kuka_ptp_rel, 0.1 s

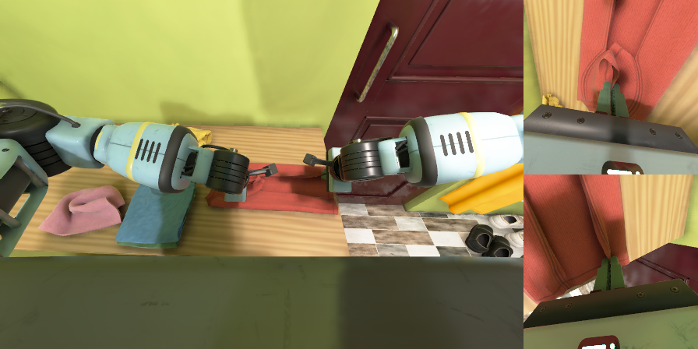R joints 126 43 -125 124 51 -64 7, 485 -201 29, 45 -2 -89, 89 -3 45, 3. L joints 111 24 -105 121 51 -82 11, 456 60 37, 46 -1 -89, -89 3 -46, 4. Torso joints 421. Base. Head 0 56. Camera 177 0 487, 56 0 -83, 0 -100 0

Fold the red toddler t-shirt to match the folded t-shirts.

R: GRIP(5.9)
L: PTP_REL {A1 -0.04, A2 0.00, A3 -0.03, A4 -0.03, A5 -0.05, A6 0.03, A7 0.00}
L: GRIP(6.4)
